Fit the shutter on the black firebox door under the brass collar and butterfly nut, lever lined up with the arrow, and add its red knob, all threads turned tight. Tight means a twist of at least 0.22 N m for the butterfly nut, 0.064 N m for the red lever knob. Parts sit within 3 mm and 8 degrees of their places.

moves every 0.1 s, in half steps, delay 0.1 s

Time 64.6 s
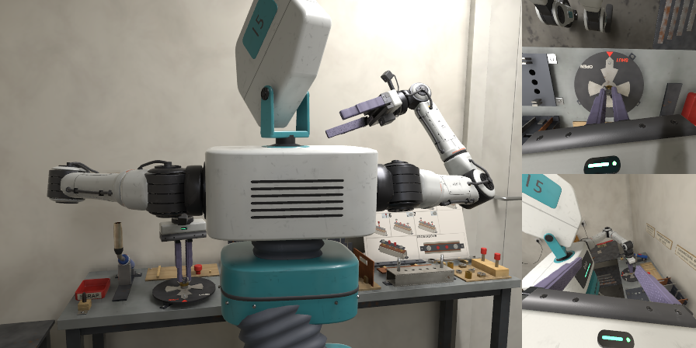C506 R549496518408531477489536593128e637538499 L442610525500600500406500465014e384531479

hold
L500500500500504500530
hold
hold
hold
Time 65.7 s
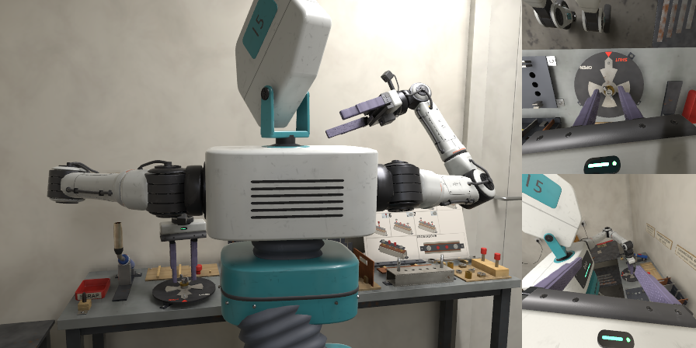C506 R549496518408531477489536593128e637538499 L443610525500600500405500468044e385531479

L502470518500470500500
L504486537500438500500e513490523
L506496548500418500500e519492532
L506498555500410500497
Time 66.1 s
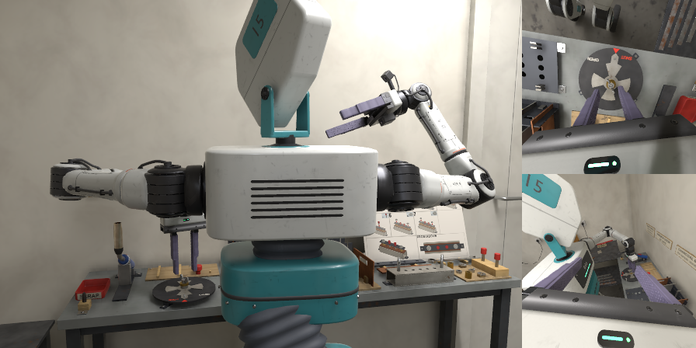C506 R549496518408531477489536593128e637537499 L443604529500600500416500446044e386529481

L505500557500406500500
L506500558500404500500
L508500556500404500500
L506500558503404499500
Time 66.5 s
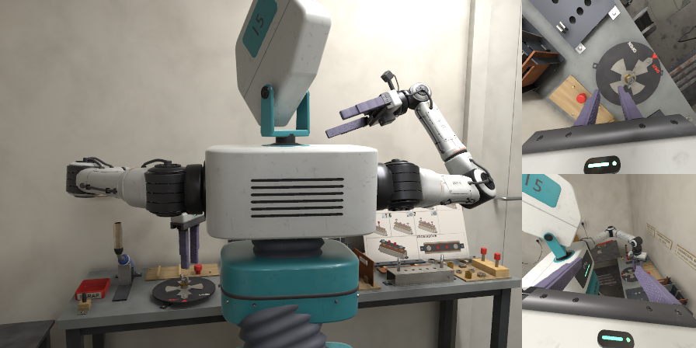C506 R549496518408531477489536593128e637537498 L444604542500600499472499404041e391530489

L506500558503404499500e526494533
L505500557502406501500e532494534
L505502552502414501500
L505508545502424501500
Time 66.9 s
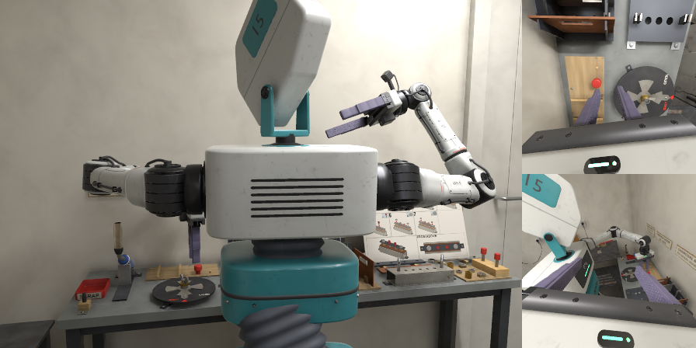C506 R549496518408531477489536593128e637537499 L446604555500600500543500410041e398529497

L503512531502440501500
L501514516503460499500
L500514507501480498500
L499512502500494500500
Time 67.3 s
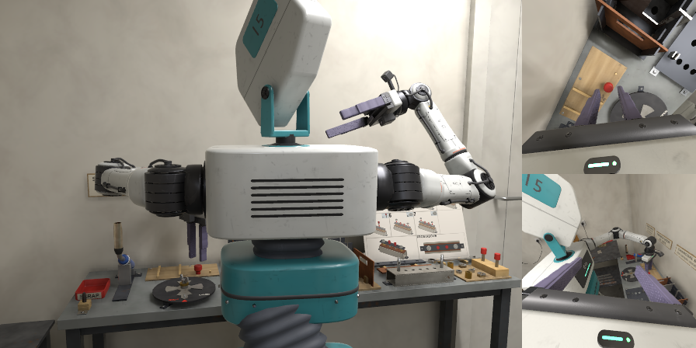C506 R549496518408531477489536593128e637537499 L447606562500600500579500439041e402531501

hold
hold
L500500500
hold
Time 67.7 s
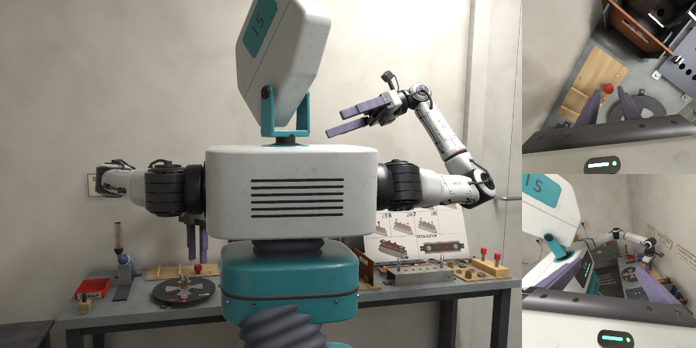C506 R549496518408531477489536593128e637537499 L447608562500600500581500441041e403532501

hold
L500520500
L500538500
L500538500
L502526501
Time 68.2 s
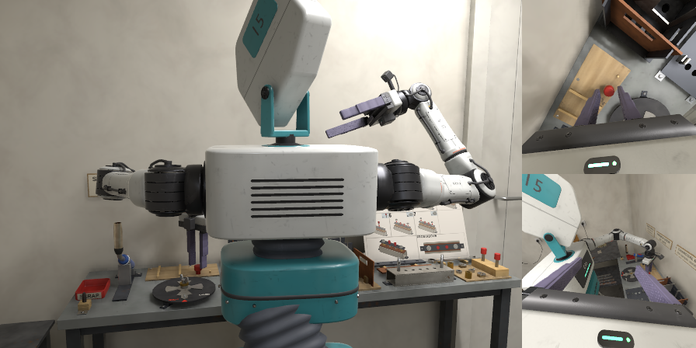C506 R549496518408531477489536593128e637537499 L447613562500600500581500441041e403534502

L502514501
L500504500
hold
L500500500500500500460
L500500500
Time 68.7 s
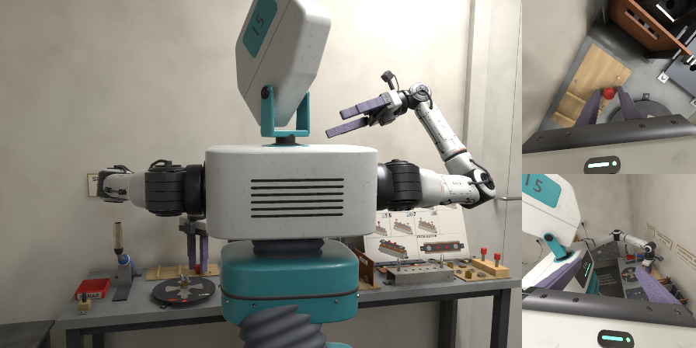C506 R549496518408531477489536593128e637537499 L447616562500600500580500441041e403535502

hold
hold
hold
hold
L500484500
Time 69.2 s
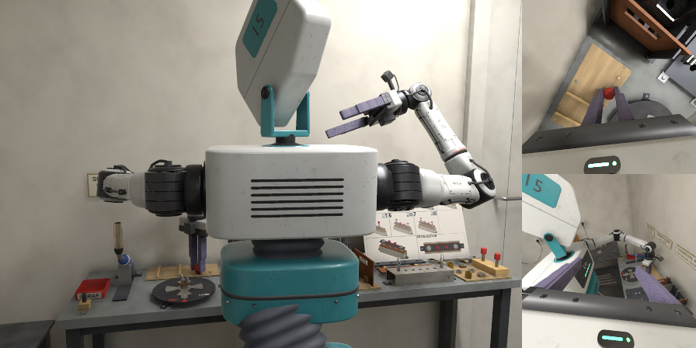C506 R549496518408531477489536593128e637537499 L447616562500600500580500441025e403535502

L500466500500494500500
L500448493500466500500
L500438478500436500500
L499446448500414500500
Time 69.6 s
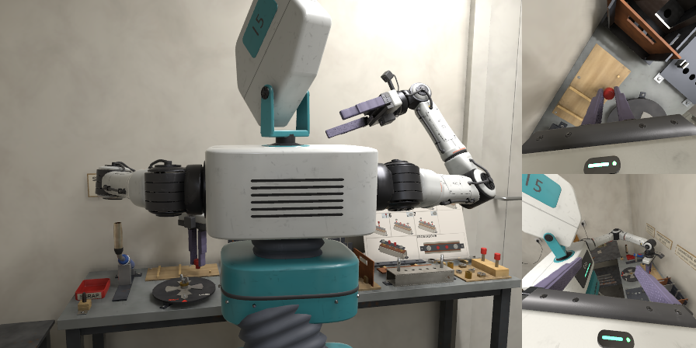C506 R549496518408531477489536593128e637537499 L447609561500600500587500450025e402532501

L498464421500404500500e459478457
L497484408498400499500e457488453
L498496404498400499500e459496450
L499500402498400499500e462500450
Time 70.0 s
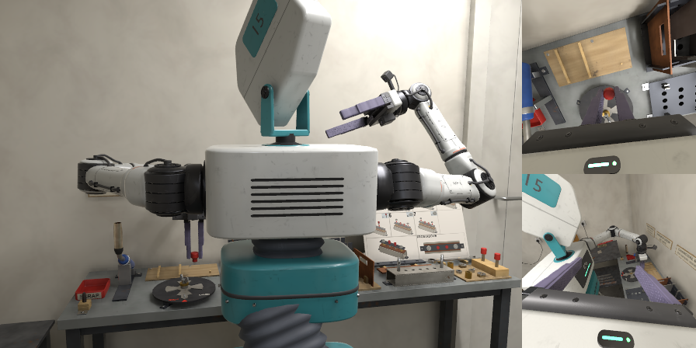C506 R549496518408531477489536593128e637537498 L446600546500600501598500518025e394528492

L497502401498398499500e466500447
L497502401496398499500e467500449
L498504404496400499500e472502449
L498516414498408499500
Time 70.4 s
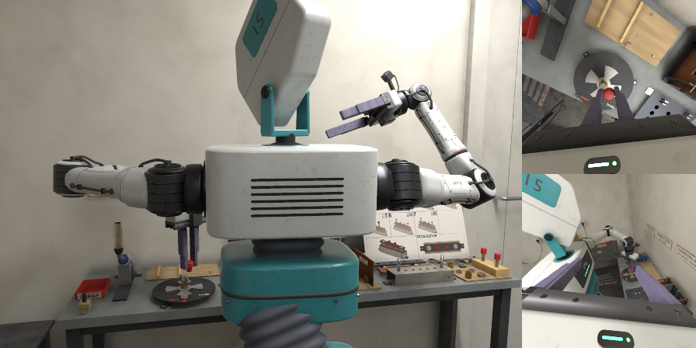C506 R549496518408531477489536593128e637537498 L446600525500600501558499581025e385528480

L498528428498416499500
L501534457497434501500
L502536482497456501500
L501526496498478499500
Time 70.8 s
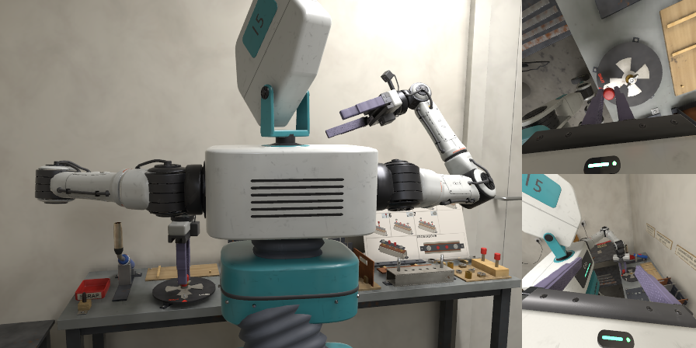C506 R549496517408531477489536593128e637537499 L446605510500600500500500600025e381531472

L498516499
hold
hold
hold
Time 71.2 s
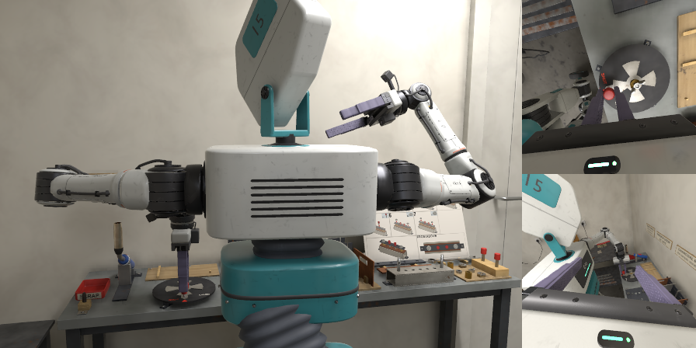C506 R549496518408531477489536593128e637537499 L446610509500600499490501600025e381532472

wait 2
L502500501
L502502501502500501500
L502504501
L500508500
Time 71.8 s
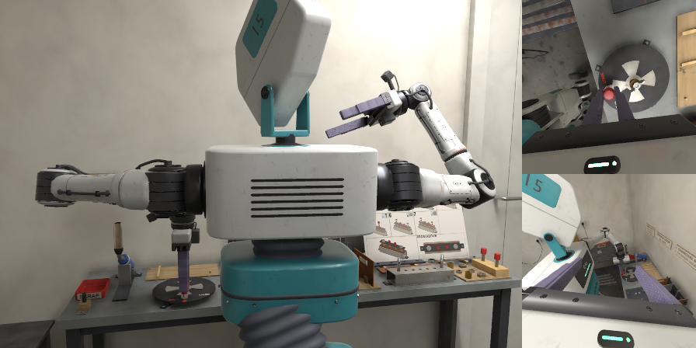C506 R549496518408531477489536593128e637537499 L446610509500600500490500600025e381532472

L499510502
L499510502
L500506500
L500500500
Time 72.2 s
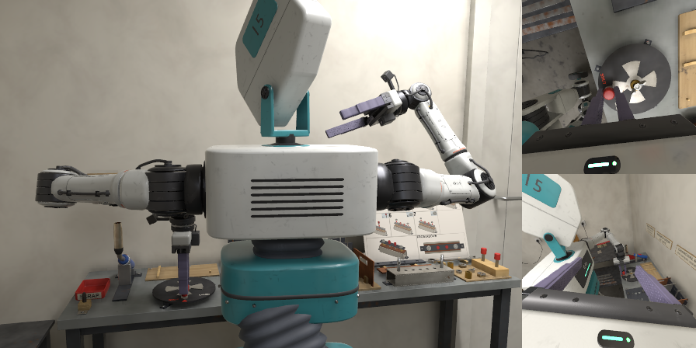C506 R549496517408531477489536593128e637537499 L446611509500600500490500600025e381533472

hold
hold
hold
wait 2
L502500501500508500500
